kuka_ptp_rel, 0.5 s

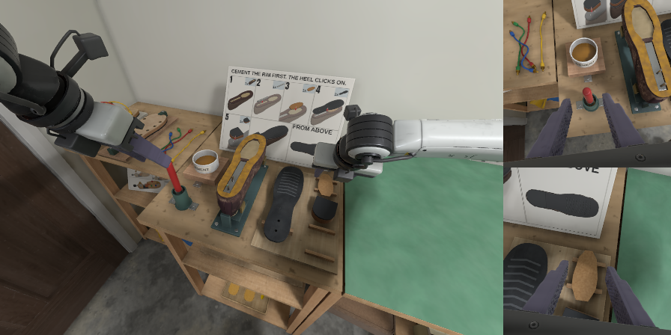R joints 100 53 -107 119 -122 79 93, 521 -267 890, 50 -20 -84, -37 -93 0, 58. L joints 83 51 -60 121 -102 92 42, 485 166 1019, 46 -20 -87, -41 -91 -1, 48. Torso joints 310. Base. Head -6 43. Camera 152 -8 1284, 73 -7 -68, -10 -100 0

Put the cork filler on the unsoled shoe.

R: PTP_REL {A1 -4.54, A2 -1.15, A3 -1.49, A4 -2.26, A5 -4.55, A6 -2.65, A7 2.09}
